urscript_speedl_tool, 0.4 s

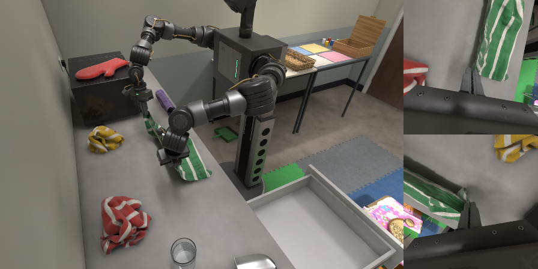R -290 683 1030, 10 98 -19, -89 17 43, 2. L -119 683 668, -17 91 38, 90 -1 43, 2. Camera 1739, 0 63 78, 100 0 0

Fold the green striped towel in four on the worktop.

speedl(in_tool([0.002, 0.000, -0.009, 0.00, 0.01, 0.04]), a=5) # right
rq_move(255) # right
speedl(in_tool([0.002, -0.003, -0.008, 0.00, 0.00, 0.00]), a=5) # left
rq_move(255) # left
